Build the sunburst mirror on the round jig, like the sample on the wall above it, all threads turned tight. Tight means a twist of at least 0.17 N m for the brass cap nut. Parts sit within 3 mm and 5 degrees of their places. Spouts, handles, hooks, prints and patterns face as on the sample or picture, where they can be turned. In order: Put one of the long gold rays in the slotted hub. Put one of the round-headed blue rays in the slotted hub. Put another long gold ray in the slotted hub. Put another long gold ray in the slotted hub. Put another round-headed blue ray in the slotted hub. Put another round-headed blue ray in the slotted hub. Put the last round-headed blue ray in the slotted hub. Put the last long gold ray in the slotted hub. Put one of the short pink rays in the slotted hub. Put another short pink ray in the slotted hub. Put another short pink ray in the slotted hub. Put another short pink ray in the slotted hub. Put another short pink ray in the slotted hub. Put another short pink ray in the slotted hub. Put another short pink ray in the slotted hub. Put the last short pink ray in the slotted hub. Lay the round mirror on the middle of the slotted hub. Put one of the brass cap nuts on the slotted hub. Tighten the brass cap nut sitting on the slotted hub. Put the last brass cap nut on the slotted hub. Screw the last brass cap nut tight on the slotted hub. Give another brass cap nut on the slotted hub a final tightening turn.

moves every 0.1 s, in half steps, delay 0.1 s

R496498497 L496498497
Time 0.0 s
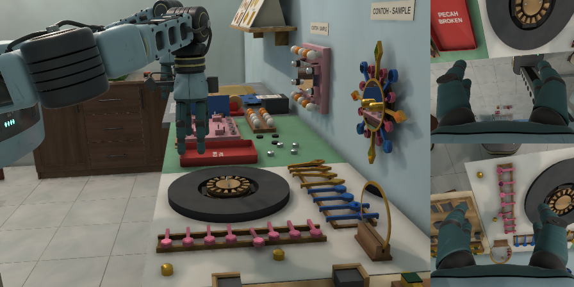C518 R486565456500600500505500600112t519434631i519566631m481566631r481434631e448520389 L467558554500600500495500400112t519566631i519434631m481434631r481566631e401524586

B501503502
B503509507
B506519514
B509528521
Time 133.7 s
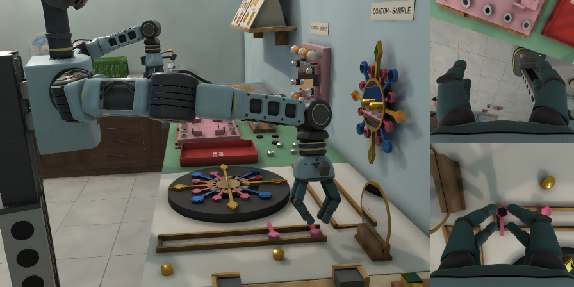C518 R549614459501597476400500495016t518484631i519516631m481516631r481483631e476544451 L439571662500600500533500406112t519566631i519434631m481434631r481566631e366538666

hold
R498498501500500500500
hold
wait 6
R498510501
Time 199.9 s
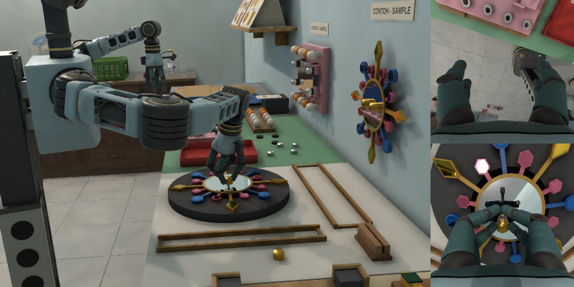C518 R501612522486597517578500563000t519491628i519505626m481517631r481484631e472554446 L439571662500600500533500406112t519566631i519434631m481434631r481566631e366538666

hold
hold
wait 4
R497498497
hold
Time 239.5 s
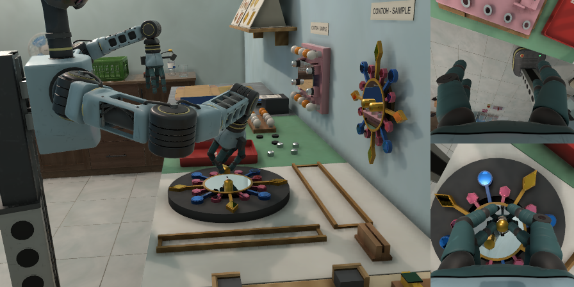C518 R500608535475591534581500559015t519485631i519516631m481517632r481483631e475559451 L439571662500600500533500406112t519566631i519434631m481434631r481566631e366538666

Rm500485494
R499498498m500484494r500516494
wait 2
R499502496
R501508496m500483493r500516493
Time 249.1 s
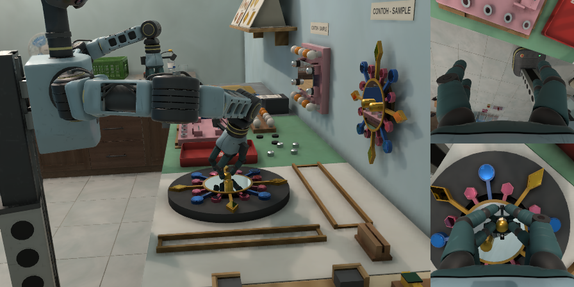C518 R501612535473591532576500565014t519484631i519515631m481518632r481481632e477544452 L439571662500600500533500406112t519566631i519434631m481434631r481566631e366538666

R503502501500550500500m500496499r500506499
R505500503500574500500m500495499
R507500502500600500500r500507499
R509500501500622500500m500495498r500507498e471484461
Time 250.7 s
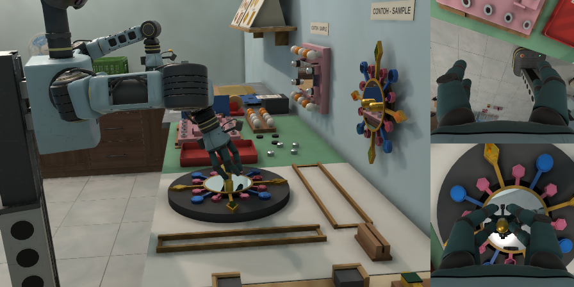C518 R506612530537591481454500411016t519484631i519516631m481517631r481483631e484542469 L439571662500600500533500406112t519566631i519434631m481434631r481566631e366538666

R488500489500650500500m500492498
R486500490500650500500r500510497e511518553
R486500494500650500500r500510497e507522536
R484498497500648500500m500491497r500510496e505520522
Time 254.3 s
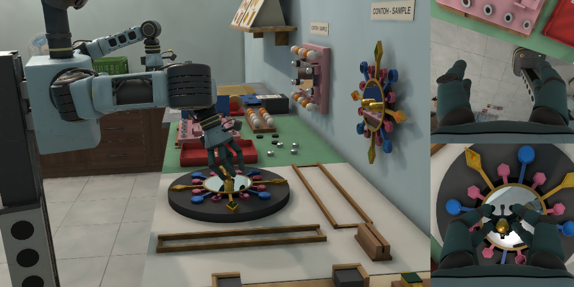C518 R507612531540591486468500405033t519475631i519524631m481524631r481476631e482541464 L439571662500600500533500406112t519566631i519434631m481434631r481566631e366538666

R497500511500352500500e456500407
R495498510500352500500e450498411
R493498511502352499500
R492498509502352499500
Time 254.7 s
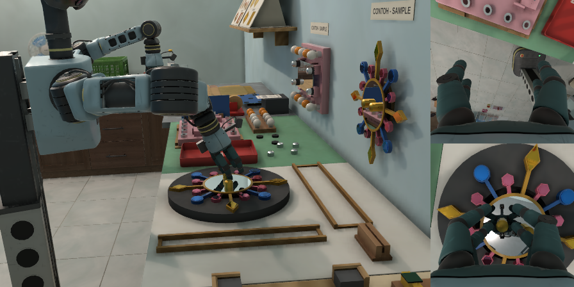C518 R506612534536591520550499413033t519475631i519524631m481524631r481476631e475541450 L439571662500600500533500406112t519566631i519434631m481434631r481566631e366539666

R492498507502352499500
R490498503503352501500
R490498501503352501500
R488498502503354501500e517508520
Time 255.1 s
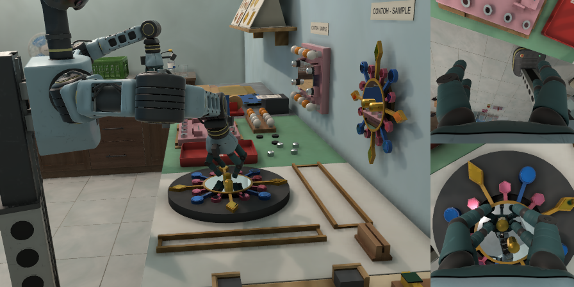C518 R503612535504591540600500490033t519475631i519524631m481524631r481476631e471543444 L439571662500600500533500406112t519566631i519434631m481434631r481566631e366539666

R487500500504364501500e529508537
R487500500503378501500t500506500i500494500m500495500r500505500e534508546
R491502497503402501500e528504541
R492500496503426501500t500506500
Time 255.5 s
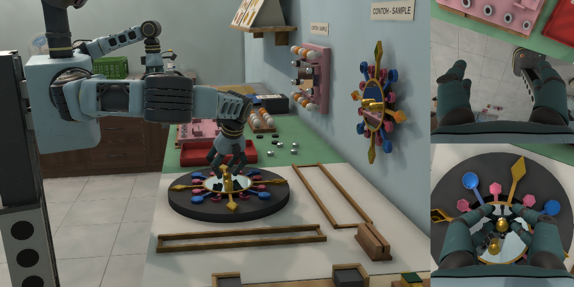C518 R501612535479591536587500549026t519479631i519521631m481521631r481479631e476544450 L439571662500600500533500406112t519566631i519434631m481434631r481566631e366538666

R495500497502456499500t500505500i500495500m500495500r500505500
R497498497500478500500t500503499i500496499m500497499r500503499
Rt500506498i500491497m500492498r500508498
Rt500508496i500487494m500487495r500513495
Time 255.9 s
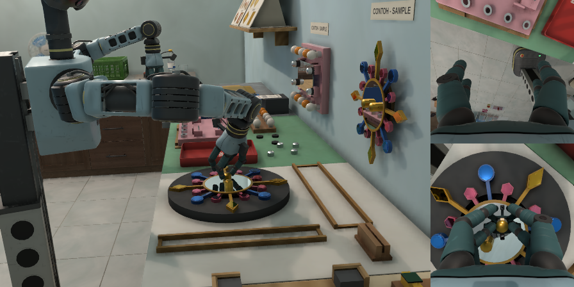C518 R501612535472591532576500566015t519484631i519515631m481518631r481482631e477544453 L439571662500600500533500406112t519566631i519434631m481434631r481566631e366539666

Rt500509496i500486494m500485494r500516494
hold
R499498498500510500500t500503499i500495498
R500498500500526500500t500493504i500511505m500499501r500501501
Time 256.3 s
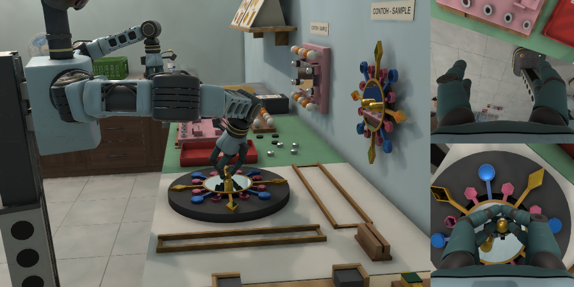C518 R501612535473591533577500564000t519491628i519505626m481517630r481483630e477544453 L439571662500600500533500406112t519566631i519434631m481434631r481566631e366539666

R503500501499550498500r500502501
R504500501499574498500m500499501
R506500500500600500500t500497501
R509500501502622499500m500498500
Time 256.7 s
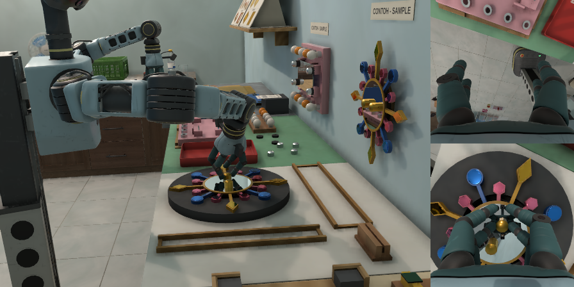C518 R502612535486591539594500533014t519485631i519515631m481518632r481482632e474544448 L439571662500600500533500406112t519566631i519434631m481434631r481566631e366539666

R510498499502638499500m500497500r500504499e475486468
R510498499502646499500i500501500r500505499e489484487
R510498497502648499500m500497499e504484505
R511498494504650499500m500496499r500506498e520490529
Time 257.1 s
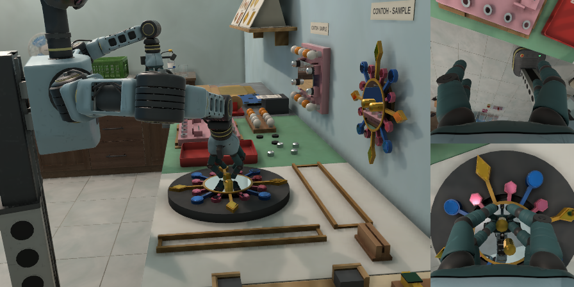C518 R504612535518591536590500456016t519484631i519516631m481518632r481482632e471541445 L439571662500600500533500406112t519566631i519434631m481434631r481566631e366538666

R510498491503650497500m500496498e533492550
R509498489501650497500m500495498
R506498487501650497500r500506498
R504498486499652498500
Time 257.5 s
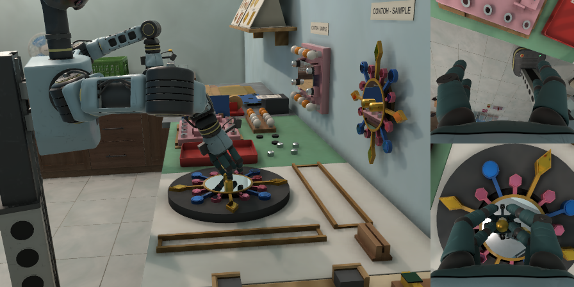C518 R506613533540591511526500403016t519484631i519516631m481518632r481482632e477540454 L439571662500600500533500406112t519566631i519434631m481434631r481566631e366539666

R500498485499652498500m500495498e546502597
R495498485499652498500m500494498r500507498e538504599
R493498485499650498500
R489498487497650499500r500507497
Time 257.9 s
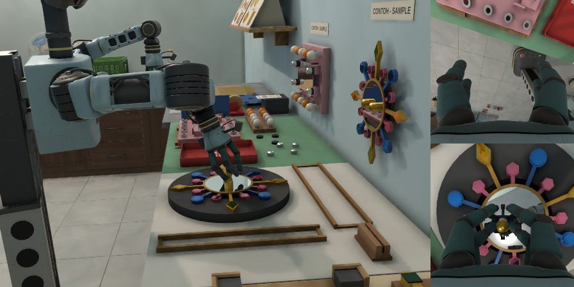C518 R506613530535591477444501417016t519484631i519516631m481518632r481483632e484541469 L439571662500600500533500406112t519566631i519434631m481434631r481566631e366538666

R488498489498650501500m500493498
R487498492498650501500r500507497
R486498494499650503500m500492497
R484500497501650502500r500507498
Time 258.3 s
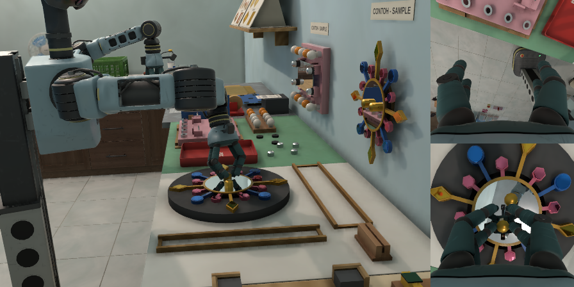C518 R504612528506591458401501487016t519484631i519516631m481518632r481483631e486545478 L439571662500600500533500406112t519566631i519434631m481434631r481566631e366538666

R483500499501650502500t500498500i500501500m500493497r500505498e502518506
R484498503500650500500
R487498504500650500500
R490498507500648500500i500501500
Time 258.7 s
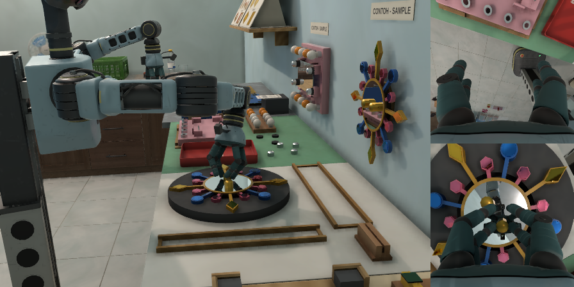C518 R501613529472591469426500567019t519482631i519517631m481517631r481482631e486548477 L439571662500600500533500406112t519566631i519434631m481434631r481566631e366538666

R492498507501642502500
R494498508501628502500
R496498508501608502500
R497498505500584500500
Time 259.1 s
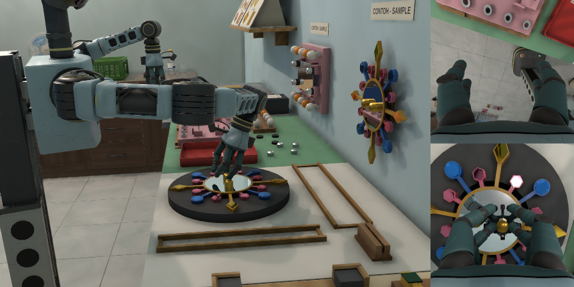C518 R499613532458591499498500600020t519482631i519518631m481518631r481482631e484551468 L439571662500600500533500406112t519566631i519434631m481434631r481566631e366539666

R499498503500558500500
R498498501500532500500
hold
hold
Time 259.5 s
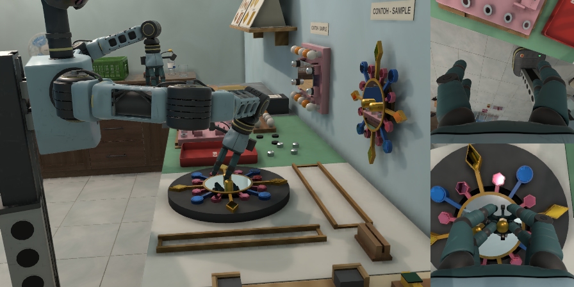C518 R499613532458591507517501598020t519482631i519518631m481518631r481483631e482551464 L439571662500600500533500406112t519566631i519434631m481434631r481566631e366538666

hold
hold
R499496496502484499500t500494500i500507500m500501499r500498499
R498496494502464499500m500502499r500496499
R498496492500436500500m500503499r500495499
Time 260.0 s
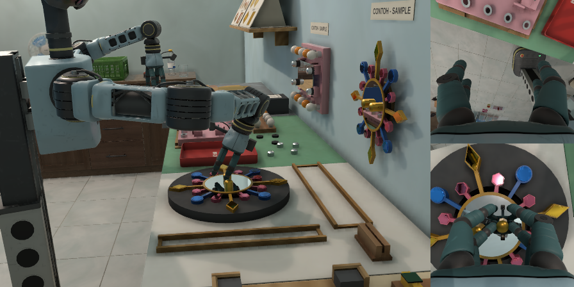C518 R499613532458591506514500599025t519479631i519520631m481519631r481482631e483551465 L439571662500600500533500406112t519566631i519434631m481434631r481566631e366538666

R499496492500412500500m500503499r500495500
R501496489499386498500m500504500r500496501
R503496489499368498500m500503501e516482564
R505496488499358498500m500503501
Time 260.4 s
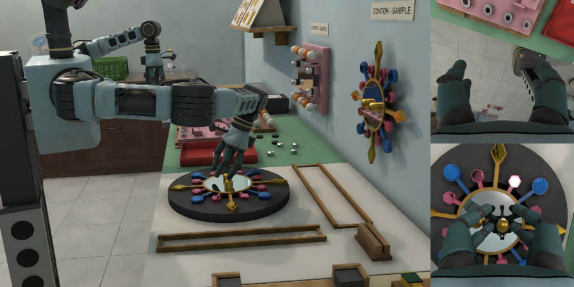C518 R500612530461591485463499593032t519476631i519524631m481522630r481477630e485550473 L439571662500600500533500406112t519566631i519434631m481434631r481566631e366538666

R507498489498354501500
R510498491498352501500
R512498492498350501500
R511498496500350500500
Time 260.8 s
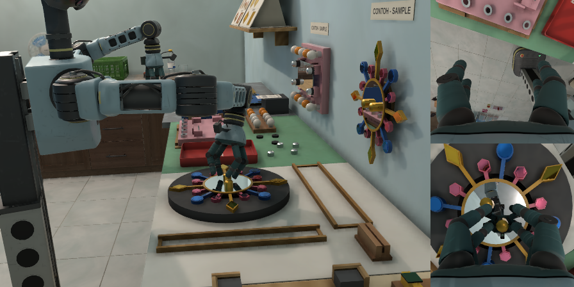C518 R502612528485591461406500535033t519476631i519525631m481524631r481476631e486547478 L439571662500600500533500406112t519566631i519434631m481434631r481566631e366539666

R512500498500352500500
R511500501499352498500
R509500503499352498500e489474453
R509498508500352500500
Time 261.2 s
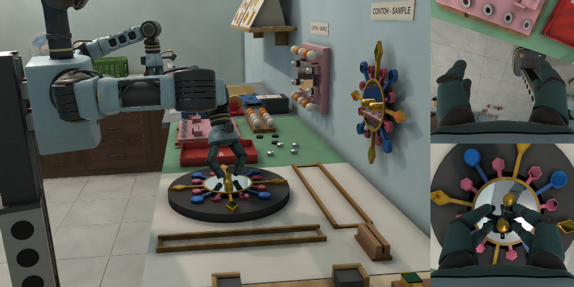C518 R505612529520591463412500452033t519476631i519525631m481524631r481476631e485543474 L439571662500600500533500406112t519566631i519434631m481434631r481566631e366539666

R505498509500352500500
R503498510500352500500
R501498510500352500500
R497498511500352500500e456498407
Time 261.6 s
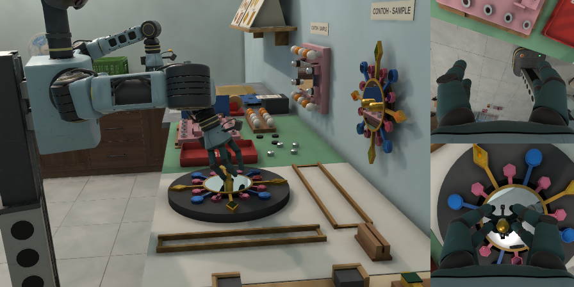C518 R507612531541591491478500402033t519476631i519525631m481524631r481476631e481541460 L439571662500600500533500406112t519566631i519434631m481434631r481566631e366538666

R495498510500352500500e450498411
R492498509502350499500e449502420
R492498509502350499500e456506434
R492498507502352499500e470506457
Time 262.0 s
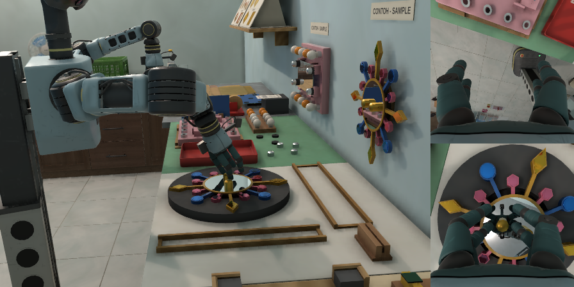C518 R505612534534591524559499419033t519476631i519525631m481524631r481476631e473541447 L439571662500600500533500406112t519566631i519434631m481434631r481566631e366539666

R491498505502352499500
R490500501503352501500
R489500499503354501500
R487500500503364501500
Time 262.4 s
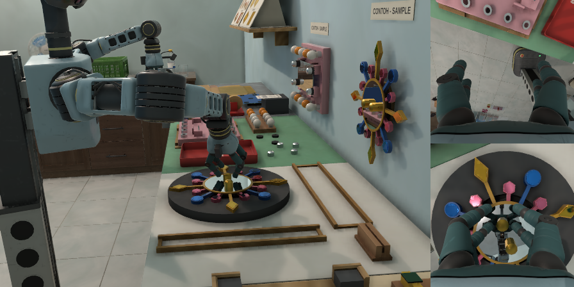C518 R503612535504591541600500491033t519476631i519525631m481524631r481476631e472543445 L439571662500600500533500406112t519566631i519434631m481434631r481566631e366538666

R487500500503380501500t500506500i500495500m500496500r500505500
R489500497503404501500
R492500496503426501500i500495500m500496500
R495500497502454499500t500504500i500495500m500496500r500505500
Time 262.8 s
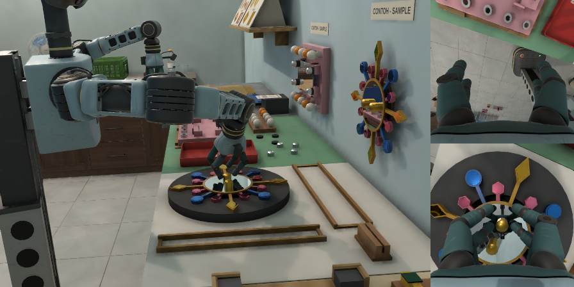C518 R501612535477591535584500554024t519481631i519521631m481522631r481479631e476545451 L439571662500600500533500406112t519566631i519434631m481434631r481566631e366538666

Ri500496500m500496500e510494518
Rt500501500i500499500m500498500r500501500
Rt500503499i500496499m500496499r500505499
Rt500501500i500499500m500497500r500503500
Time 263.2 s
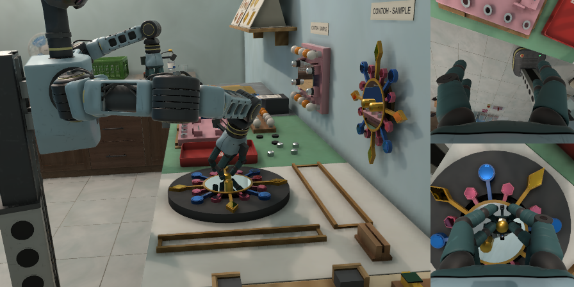C518 R501612535472591532575500566018t519483631i519517631m481519631r481481631e477544453 L439571662500600500533500406112t519566631i519434631m481434631r481566631e366538666

hold
R499500498500510500500t500499500
R500500500500526500500r500504499
R502500499500550500500m500497500r500505499
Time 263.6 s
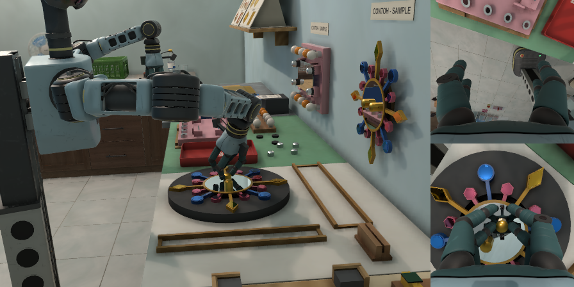C518 R501612535475591534581500559016t519484631i519516631m481518631r481482632e477544452 L439571662500600500533500406112t519566631i519434631m481434631r481566631e366538666

R504500501500574500500
R506500500500600500500r500505499
R509500501500622500500m500496499r500505499
R510500499502638499500r500506498
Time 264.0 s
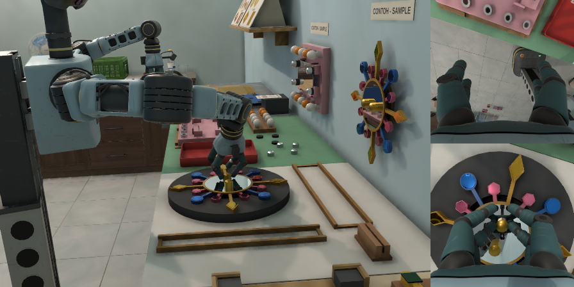C518 R502613535494591541599500516017t519484631i519516631m481518632r481482632e473543446 L439571662500600500533500406112t519566631i519434631m481434631r481566631e366538666

R512498498502646499500e490484488
R511498494504648499500m500495499e502484506
R510498493504650499500r500507498
R510498491504650499500m500495498
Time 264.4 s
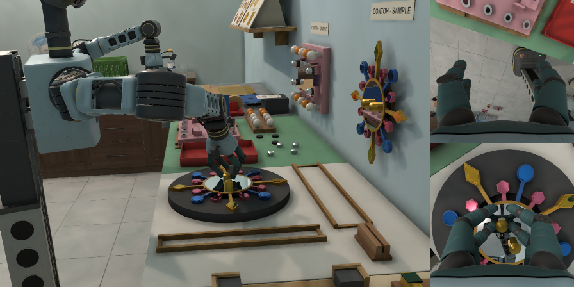C518 R505613534526591532578500438017t519484631i519516631m481518632r481482632e472541446 L439571662500600500533500406112t519566631i519434631m481434631r481566631e366538666

R507496489502650499500
R505498488501650497500m500494498
R502498487499652498500r500508498e551496599
R500498485499652498500m500494498e546500603
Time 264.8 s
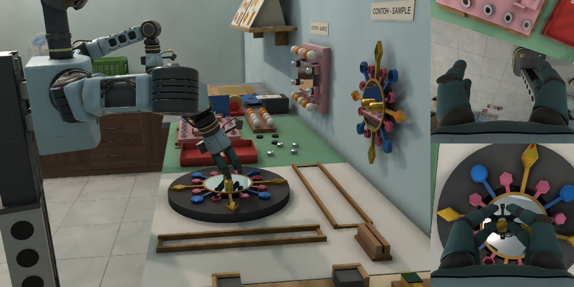C518 R507613532541591497494500400017t519484631i519516631m481518632r481482632e479541458 L439571662500600500533500406112t519566631i519434631m481434631r481566631e366538666

R495498485499650498500e537502595
R493498485499650498500m500493498r500508497e529508590
R489498487499650498500r500508497
R488498489500650500500m500493497r500509497
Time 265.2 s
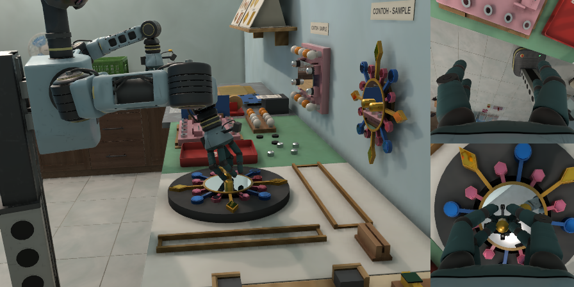C518 R505613529526591467421500439017t519484631i519516631m481518632r481483631e485542472 L439571662500600500533500406112t519566631i519434631m481434631r481566631e366538666

R487498492500650500500m500492497
R486498494500650500500
R484498497500648500500
R485498499500648500500t500499500i500501500m500493497r500507497
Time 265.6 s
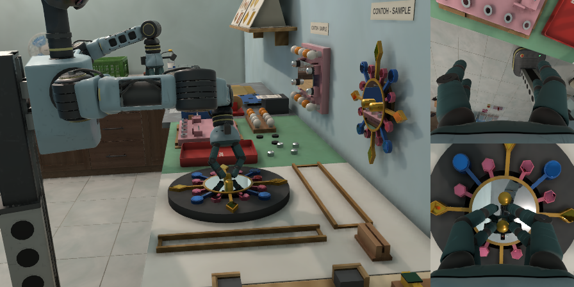C518 R503613528496591458400500509017t519484631i519516631m481519632r481483631e486546479 L439571662500600500533500406112t519566631i519434631m481434631r481566631e366538666

R484498503500648500500m500492497
R487498506500650500500e497512478
R490498507500650500500t500499500
R492498509501642502500r500507497
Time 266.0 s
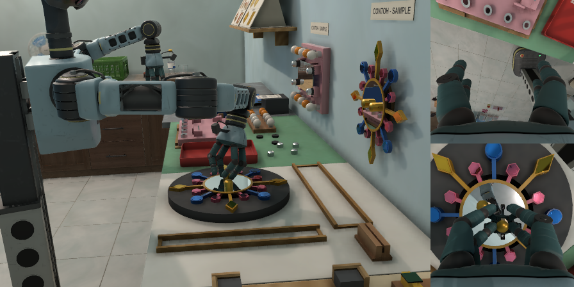C518 R500612530464591479450501587019t519483631i519517631m481518631r481482631e486548475 L439571662500600500533500406112t519566631i519434631m481434631r481566631e366538666

R494500506501630502500m500492497
R496498506500608500500
R497498505500584500500
R499498504500558500500r500506498
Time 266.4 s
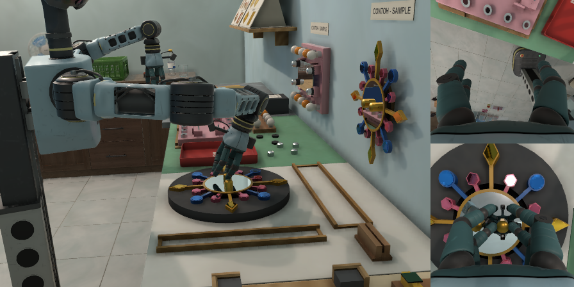C518 R499612532458591501504501600019t519482631i519517631m481518631r481483630e483550466 L439571662500600500533500406112t519566631i519434631m481434631r481566631e366538666

hold
hold
Rm500491497r500506499
hold
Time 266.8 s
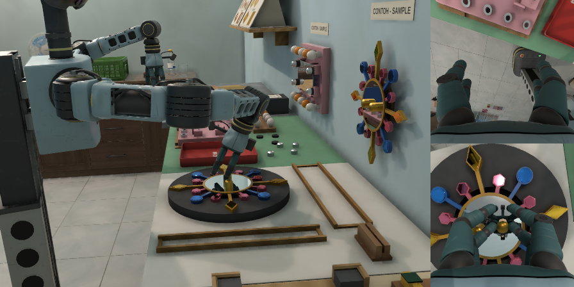C518 R499612533458591507517500599019t519482631i519517631m481518631r481482631e483550464 L439571662500600500533500406112t519566631i519434631m481434631r481566631e366538666

hold
R501500496502484499500t500493500i500507500m500498498r500499499
R500500494502466499500m500500498r500498499
R499498492500438500500m500501498r500497499
R499496490500414500500t500498500m500501499r500497500
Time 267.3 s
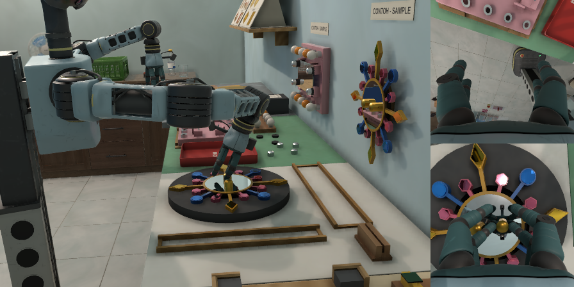C518 R499612532458591501501500600031t519476631i519523631m481520630r481480630e483550467 L439571662500600500533500406112t519566631i519434631m481434631r481566631e366538666

R501496489500390500500m500502500r500496501
R503496489499372498500m500503501r500496501
R505498488499362498500m500504501
R507498489499356498500
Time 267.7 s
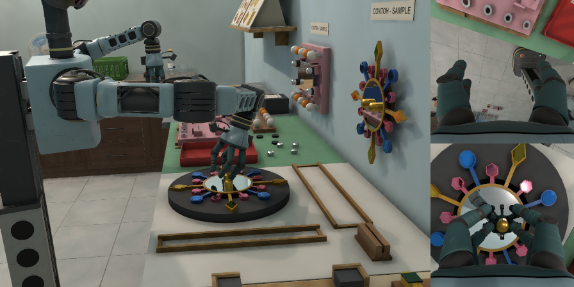C518 R500612530467591475438500579033t519476631i519524631m481522630r481476631e486549475 L439571662500600500533500406112t519566631i519434631m481434631r481566631e366538666

R508498491498356501500m500502501e505476534
R510498493498354501500e504478518
R511498496498356501500e499474503
R512500498500354500500
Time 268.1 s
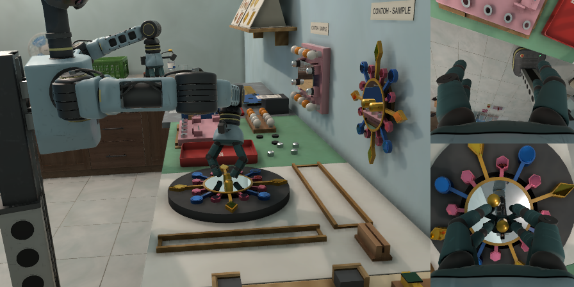C518 R503612528501591458400500497033t519476631i519524631m481524631r481476631e486545479 L439571662500600500533500406112t519566631i519434631m481434631r481566631e366538666

R511500501500356500500
R509498503500356500500
R508498506500356500500
R506498506500356500500e481484428
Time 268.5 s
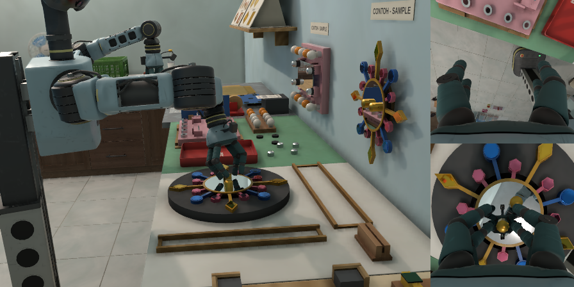C518 R506612529529591469427500432033t519476631i519524631m481524631r481476631e485542472 L439571662500600500533500406112t519566631i519434631m481434631r481566631e366539666

R505498509500356500500e475486422
R501498510500354500500e467488410
R497502511500354500500e459496404
R495500510502354499500e452500408
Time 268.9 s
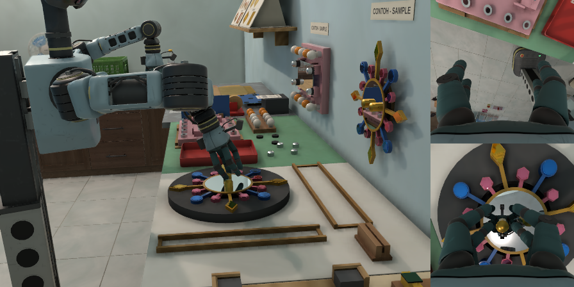C518 R507612532542591500501499400033t519476631i519524631m481524631r481476631e480540459 L439571662500600500533500406112t519566631i519434631m481434631r481566631e366538666

R495500510502356499500e450506415
R492498509502356499500e454506429
R492498507502356499500e465506448
R491498505503358501500
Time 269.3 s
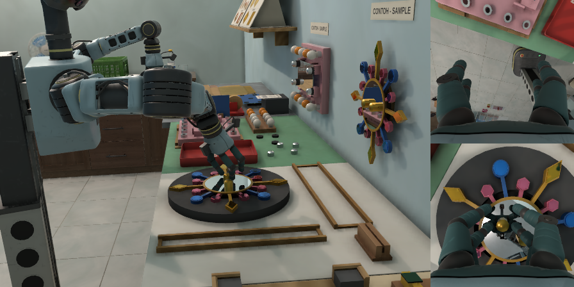C518 R505612535525591533581499442033t519476631i519524631m481524631r481476631e473541446 L439571662500600500533500406112t519566631i519434631m481434631r481566631e366538666

R490500503503368501500
R492502502504384501500t500505500i500495500m500495500r500505500
R492502501504406501500
R494500500502430499500t500505500i500495500m500495500r500505500
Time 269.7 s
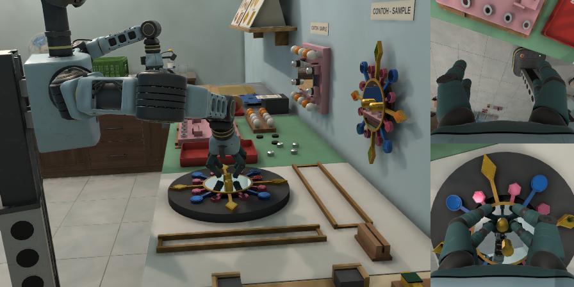C518 R503613535501591542600500497027t519479631i519522631m481521631r481478631e472542445 L439571662500600500533500406112t519566631i519434631m481434631r481566631e366538666

R494500500502456499500t500505500i500495500m500495500r500505500
Rt500502499i500496499m500496499r500504499
Rt500506498i500491497m500491497r500509497
Rt500508497i500487495m500486495r500514495
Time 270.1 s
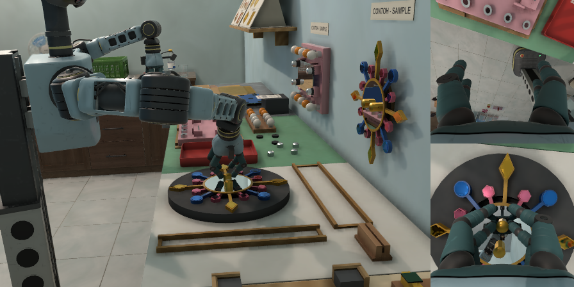C518 R502613536493590542599500516017t519483630i519516630m481518631r481482631e473543446 L439571662500600500533500406112t519566631i519434631m481434631r481566631e366538666

Rt500509497i500486495m500484494r500516494
Rt500506498i500490496
R499498498500508500500i500495498
R501498497500524500500t500493504i500511505m500499501r500501501
